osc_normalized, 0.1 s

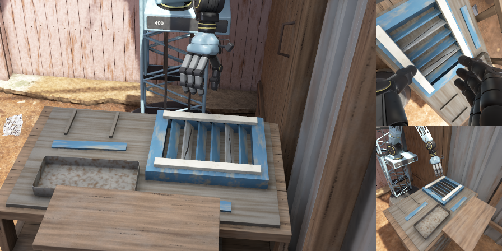R 655 130 977, 39 0 -92, 73 -60 31, 89, tips 0 -63 176, 30 49 178, 0 49 178, -30 49 178. Camera 2098 98 1866, -81 -1 -59, -4 100 4

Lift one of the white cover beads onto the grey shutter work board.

[-0.072, 0.032, -0.100, -0.034, 0.098, 0.158, 0.10, 0.000, 0.021, -0.001, 0.000, -0.022, 0.000, 0.000, -0.022, 0.000, 0.000, -0.022, 0.000]
